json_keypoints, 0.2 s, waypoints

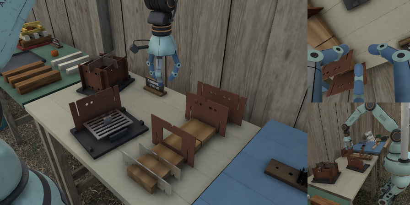R 520 10 175, -2 -2 -100, 89 46 -2, 40, tips 0 -28 146, 24 14 146, -24 14 147. Base. Camera -39 -446 543, 63 56 -54, 65 -76 -3
{"arm": {"points": [521.9, 12.2, 294.7, 493.2, -3.6, 175.5, 546.4, 24.1, 174.1], "thumb": [0.0, -28.2, 146.5], "index": [24.0, 13.8, 146.2], "middle": [-24.2, 14.2, 146.7]}, "base": [0.0, 0.0, 0.000]}

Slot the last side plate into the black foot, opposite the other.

{"arm": {"points": [558.9, -29.4, 294.7, 528.5, -37.8, 175.1, 587.1, -23.2, 174.4], "thumb": [0.0, -29.0, 146.8], "index": [23.7, 14.2, 146.3], "middle": [-24.4, 14.2, 146.7]}}
